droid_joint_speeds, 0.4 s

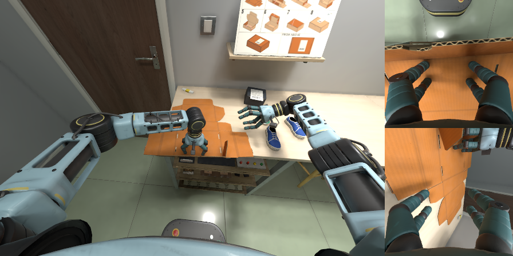R joints 64 28 -49 28 113 -90 -99, 604 -214 102, 1 85 -53, 0 53 85, 70, tips 18 -43 131, 19 43 131, -19 43 131, -19 -43 131. L joints 73 19 -92 87 74 -81 -21, 461 26 17, 1 0 -100, 1 100 0, 70, tips 19 43 131, 19 -43 131, -19 -43 131, -19 43 131. Torso joints 679. Base. Camera 130 6 575, 64 6 -76, 9 -100 0

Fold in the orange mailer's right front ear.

[-0.03, 0.03, 0.01, 0.08, 0.01, 0.02, 0.03, 0.37, 0.000, 0.000, 0.000, 0.000, 0.000, 0.000, 0.000, 0.000, 0.000, 0.000, 0.000, 0.000, 0.02, -0.03, 0.03, 0.05, -0.01, -0.05, 0.22, 0.37, 0.000, 0.000, 0.000, 0.000, 0.000, 0.000, 0.000, 0.000, 0.000, 0.000, 0.002, -0.001, 0.001, 0.000, 0.000, 0.000]
